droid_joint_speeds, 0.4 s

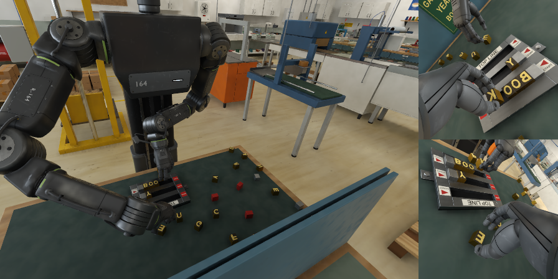R joints 45 37 -83 88 94 -65 -92, 355 -101 903, 0 0 -100, -67 75 0, 37, tips 13 14 104, 20 64 106, 5 64 106, -9 34 55, -18 33 50. L joints -31 7 -60 117 -48 -77 57, 156 -39 918, -12 0 -99, -99 0 12, 19, tips 12 -23 105, 20 -54 105, 5 -55 105, -9 -36 47, -18 -35 43. Torso joints 923. Base. Camera 751 -171 1474, -73 42 -54, 46 88 5

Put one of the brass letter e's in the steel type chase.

[-0.05, -0.08, -0.01, -0.18, 0.00, 0.00, -0.17, 0.70, 0.000, 0.017, 0.000, 0.000, -0.019, 0.000, 0.000, -0.021, 0.000, 0.000, 0.000, 0.000, 0.000, 0.000, 0.000, 0.01, -0.05, 0.01, -0.15, -0.11, 0.03, 0.12, 0.95, 0.000, 0.000, 0.000, 0.000, 0.000, 0.000, 0.000, 0.000, 0.000, 0.000, 0.000, 0.000, 0.000, 0.000, 0.000, 0.000, 0.000, 0.000, 0.000]
